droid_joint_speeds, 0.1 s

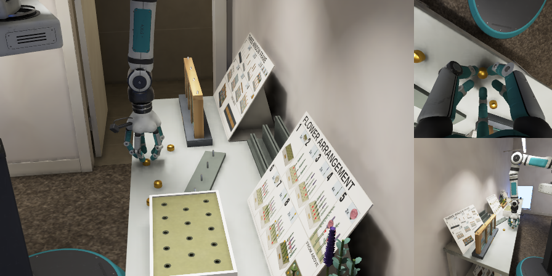R joints 24 66 121 -2 -7 -67, 361 -129 40, 0 1 -100, 70 72 0, 38, tips 0 -27 146, 26 -8 147, 16 22 147, -16 22 146, -26 -8 147. Torso joints 882. Base. Camera -77 -1439 784, 40 80 -45, 89 -45 -2

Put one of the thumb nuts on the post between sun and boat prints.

[0.03, 0.10, -0.04, 0.02, -0.10, -0.05, 0.76, 0.000, 0.000, 0.000, 0.000, 0.000, 0.000, 0.000, 0.000, 0.000, 0.000, 0.000, 0.000, 0.000, 0.000, 0.000, 0.000, 0.000, 0.000, 0.00]
